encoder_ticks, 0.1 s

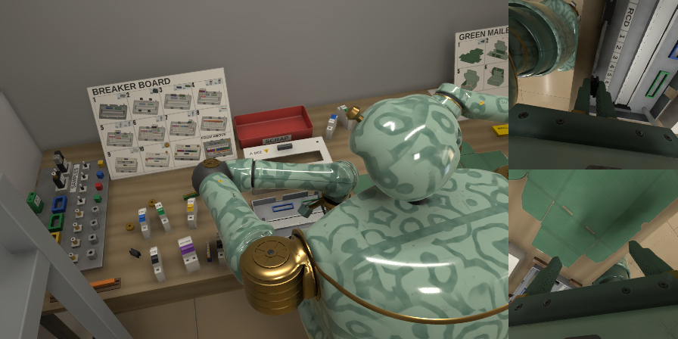R joints 89 73 -77 135 -129 115 -114, 361 -292 952, 0 0 -100, -67 -74 0, 110. L joints 87 13 -97 125 108 -108 50, 300 8 864, 0 0 -100, 99 -12 0, 11. Torso joints 281. Base. Camera -211 337 1761, 65 -17 -74, -30 -95 -5
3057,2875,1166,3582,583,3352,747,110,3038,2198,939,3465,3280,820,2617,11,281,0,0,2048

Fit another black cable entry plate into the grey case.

3057,2876,1167,3582,584,3352,747,110,3026,2199,935,3466,3262,822,2622,0,281,0,0,2048
